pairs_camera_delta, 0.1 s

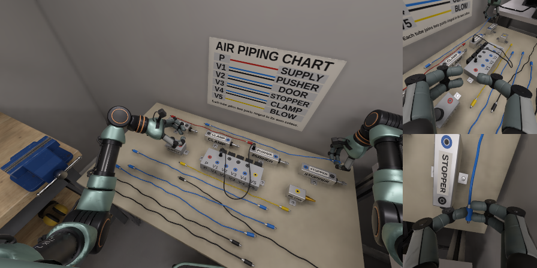R 544 116 714, -7 64 77, 18 -75 64, 4, tips 0 -12 128, 12 9 130, -12 9 130. L -64 5 666, 85 22 47, 17 74 -65, 22, tips 0 20 129, 12 -19 131, -12 -19 131. Base. Camera 675, 0 -66 -75

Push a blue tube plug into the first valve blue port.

R: position x=-15 y=-17 z=-50 rotation rx=+0.4 ry=+4.6 rz=+8.9 grip=-4 thumb thumb_x=+0 thumb_y=+14 thumb_z=-10 index index_x=+0 index_y=-13 index_z=-7 middle middle_x=+0 middle_y=-13 middle_z=-8 | L: position x=+0 y=+0 z=+0 grip=+1 thumb thumb_x=+0 thumb_y=+0 thumb_z=+0 index index_x=+0 index_y=+0 index_z=+0 middle middle_x=+0 middle_y=+0 middle_z=+0 | base forward=+0 left=+0 turn_left=+0.0
